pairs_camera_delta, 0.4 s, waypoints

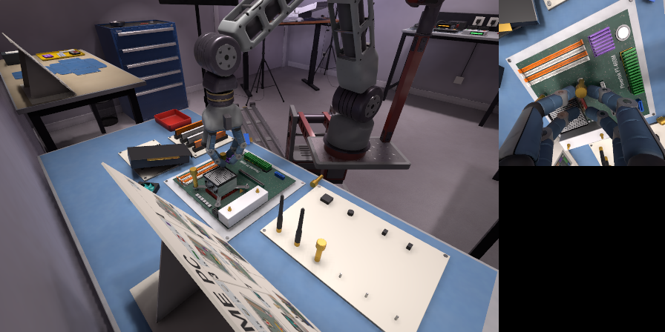R -64 -23 646, 1 82 58, 93 -22 30, 14, tips 19 -16 147, 18 14 147, -18 13 146, -18 -11 146. Base. Camera 439, -1 -81 -59

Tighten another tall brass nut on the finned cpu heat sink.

position x=-5 y=+1 z=-1 rotation rx=+0.1 ry=+12.1 rz=+8.7 grip=-14 thumb thumb_x=+0 thumb_y=+14 thumb_z=-6 index index_x=+0 index_y=-18 index_z=-8 middle middle_x=+0 middle_y=-14 middle_z=-7 ring ring_x=+0 ring_y=+15 ring_z=-8 | base forward=+0 left=+0 turn_left=+0.0
